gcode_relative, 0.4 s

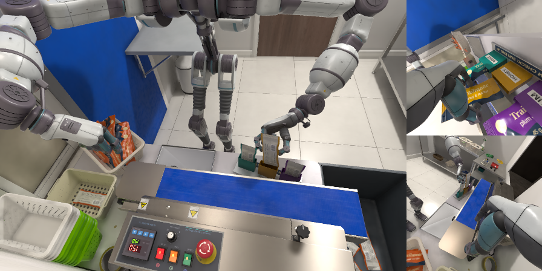R 745 -69 397, -11 -13 -98, -16 98 -11, 48, tips 21 11 154, 21 105 155, 9 54 93. L 482 424 173, 98 -1 -18, 4 99 15, 33, tips 23 -21 142, 24 -92 139, 9 -55 79. Base. Camera 985 414 916, -55 -29 -79, -32 94 -12

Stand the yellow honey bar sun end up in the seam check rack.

T1 G91 G1 X0.0 Y0.0 Z0.0 A0.0 B0.0 C0.0 S48.7
T2 G91 G1 X0.3 Y-10.3 Z-10.8 A-0.5 B0.6 C0.3 S17.7
